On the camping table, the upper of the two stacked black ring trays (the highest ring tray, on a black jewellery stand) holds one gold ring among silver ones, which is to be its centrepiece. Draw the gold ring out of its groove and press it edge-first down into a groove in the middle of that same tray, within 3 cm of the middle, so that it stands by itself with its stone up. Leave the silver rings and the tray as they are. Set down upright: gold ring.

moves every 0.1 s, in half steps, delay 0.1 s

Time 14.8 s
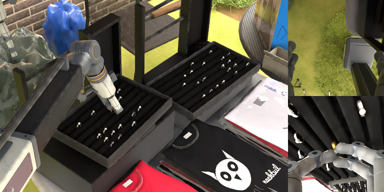C540 R479731515529595513447505585000t500491629i512509630m488502629e455673483 L396684532500600500570500429126t500575645i512426647m488426647e389631509

R498500499
R497500500
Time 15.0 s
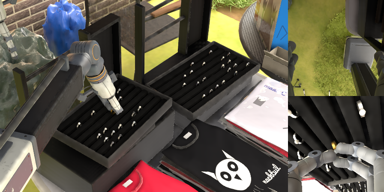C540 R479731515529595513447505585000t500491629i512509630m488502629e455673483 L396684532500600500570500429126t500575645i512426647m488426647e389631509

R497498500
hold
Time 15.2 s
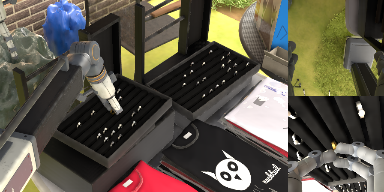C540 R479732515529595513447505585000t500491629i512509630m488502629e454673483 L396684532500600500570500429126t500575645i512426647m488426647e389631509

R497498497t500502499i500496497
hold
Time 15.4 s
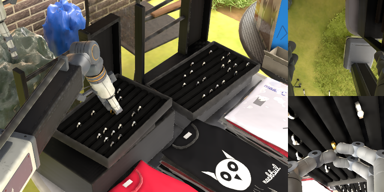C540 R478732516529595513447505585000t500491629i512509631m488502629e454673483 L396684532500600500570500429126t500575645i512426647m488426647e389631509

R500500497
R501502498
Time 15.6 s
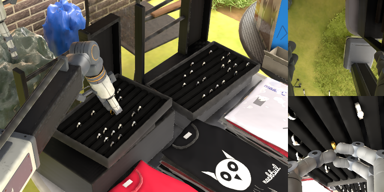C540 R478732515529595513447505585000t500491629i512509630m488502629e454674483 L396684532500600500570500429126t500575645i512426647m488426647e389631509

hold
R500500497
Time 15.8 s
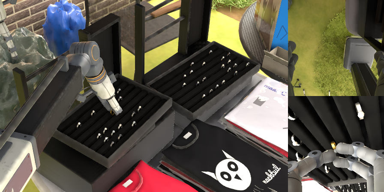C540 R478732515529595513447505585000t500491630i512509630m488502629e454674483 L396684532500600500570500429126t500575645i512426647m488426647e389631509

hold
hold
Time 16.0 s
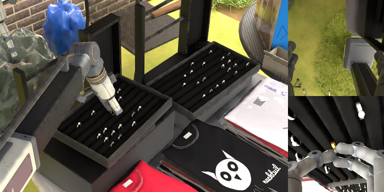C540 R479732515529595513447505585000t500491630i512509630m488502629e454674483 L396684532500600500570500429126t500575645i512426647m488426647e389631509

hold
R501500496506500508500
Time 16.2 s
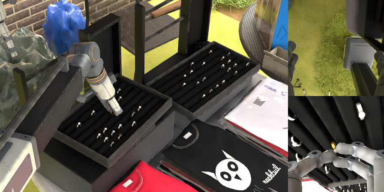C540 R479732515529595513447505585000t500491630i512509630m488502629e454674483 L396684532500600500570500429126t500575645i512426647m488426647e389631509

R504502495511500515500
R505504494511500518500
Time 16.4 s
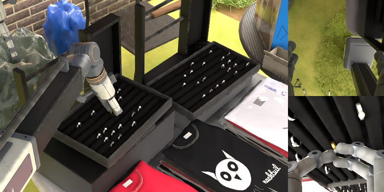C540 R478733515528595514447503585000t500491630i512508630m488502629e455674482 L396684532500600500570500429126t500575645i512426647m488426647e389631509

R504504495510500513500
R503504497508500509500
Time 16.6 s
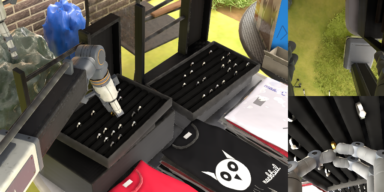C540 R479733515522596518447496585000t500491630i512508630m488502629e458674480 L396684532500600500570500429126t500575645i512426647m488426647e389631509

R500502497
R500500497
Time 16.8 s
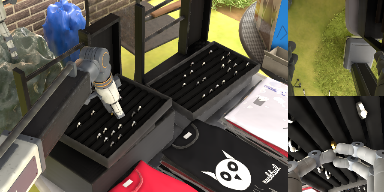C540 R479734515519596521447492585000t500491630i512508630m488502629e460675478 L396684532500600500570500429126t500575645i512426647m488426647e389631509

hold
hold
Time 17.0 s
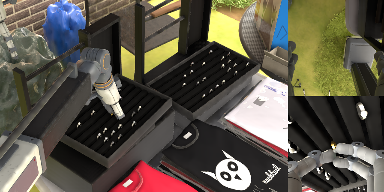C540 R479734515518596521447491585000t500491630i512508630m488502629e461675478 L396684532500600500570500429126t500575645i512426647m488426647e389631509

Rt500501499i500498499
Rt500499500i500499500
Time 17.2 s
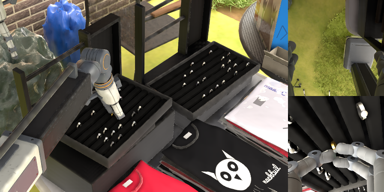C540 R479734515518596521447491585000t500491630i512508630m488502629e461675478 L396684532500600500570500429126t500575645i512426647m488426647e389631509

Rt500498500i500502500m500502500
Rt500497500i500503500m500503500
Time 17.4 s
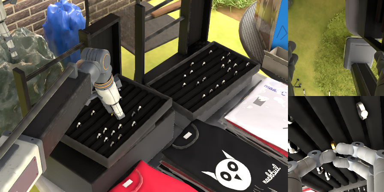C540 R479734515518596521447491585000t500491630i512508630m488502629e461675478 L396684532500600500570500429126t500575645i512426647m488426647e389631509

Rt500496500i500505500m500506500
Rt500494500i500506501m500511501
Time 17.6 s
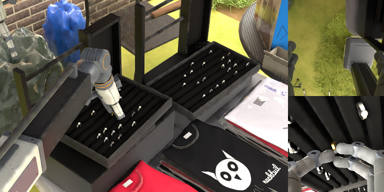C540 R479734515518596521447491585000t500489630i512509630m488504629e461675478 L396684532500600500570500429126t500575645i512426647m488426647e389631509

Rm500510501
hold
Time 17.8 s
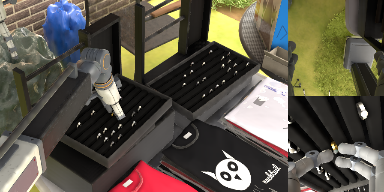C540 R479734515518596521447491585006t500486630i512512630m488508629e461675478 L396684532500600500570500429126t500575645i512426647m488426647e389631509

hold
hold
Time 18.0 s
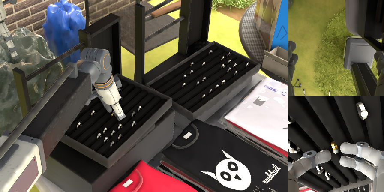C540 R479734515518596521447491585013t500484630i512515630m488514630e461675478 L396684532500600500570500429126t500575645i512426647m488426647e389631509

R498492499
R498484499
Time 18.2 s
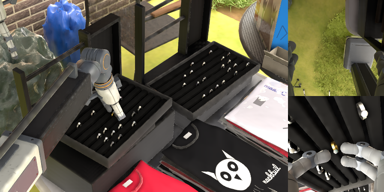C540 R479734515518596521447491585014t500483630i512515631m488515630e461675478 L396684532500600500570500429126t500575645i512426647m488426647e389631509

R498468496
R498452493
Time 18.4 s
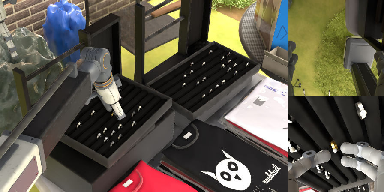C540 R479733515518596521447491585015t500483630i512515631m488515630e460674478 L396684532500600500570500429126t500575645i512426647m488426647e389631509

R492436488
R487424478
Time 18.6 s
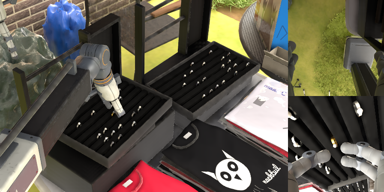C540 R479729515518596521447491585015t500483630i512515631m488515630e460671477 L396684532500600500570500429126t500575645i512426647m488426647e389631509

R479424469
R476434464
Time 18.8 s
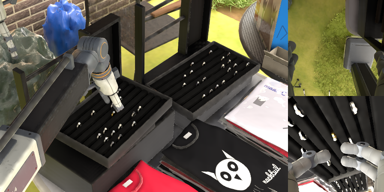C540 R478722513518596521447491585015t500483630i512515631m488515630e459665476 L396684532500600500570500429126t500575645i512426647m488426647e389631509

R476452466
R482468474
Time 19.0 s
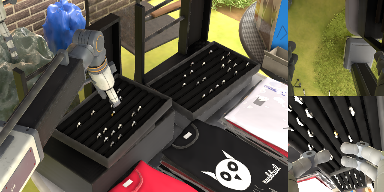C540 R475716509518596521447491585015t500483630i512515631m488515630e457659472 L396684532500600500570500429126t500575645i512426647m488426647e389631509

R489482482499500502500
hold
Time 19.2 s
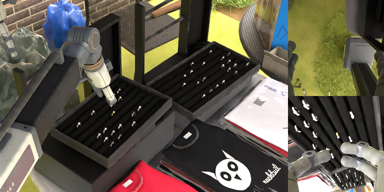C540 R473712507518596521447491585015t500483630i512515631m488515630e455657470 L396684532500600500570500429126t500575645i512426647m488426647e389631509

hold
hold
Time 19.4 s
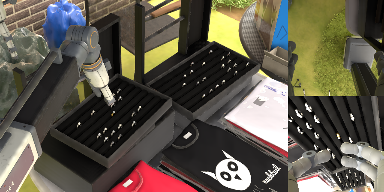C540 R473711506518596521447491585015t500483630i512515631m488515630e455656469 L396684532500600500570500429126t500575645i512426647m488426647e389631509

hold
hold
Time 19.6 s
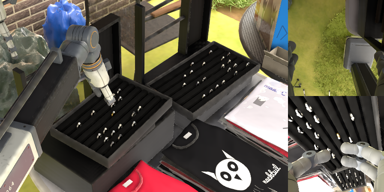C540 R473711506518596521447491585015t500483630i512515631m488515630e455656469 L396684532500600500570500429126t500575645i512426647m488426647e389631509

hold
hold
